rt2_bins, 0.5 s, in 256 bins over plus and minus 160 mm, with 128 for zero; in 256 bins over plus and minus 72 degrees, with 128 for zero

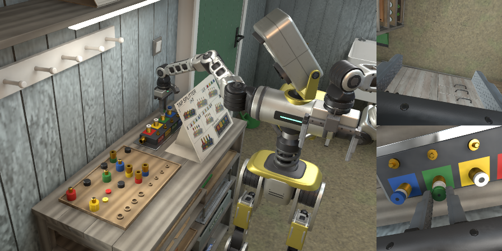R -216 -678 925, 0 0 -100, 100 0 0, 22. L 381 135 1311, 0 0 -100, 0 100 0, 110. Base. Camera 1304 151 1857, -79 -35 -51, -44 90 6

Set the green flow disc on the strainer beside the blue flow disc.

0 128 128 120 128 128 128 214 128 128 128 128 128 128 0 128 128 128
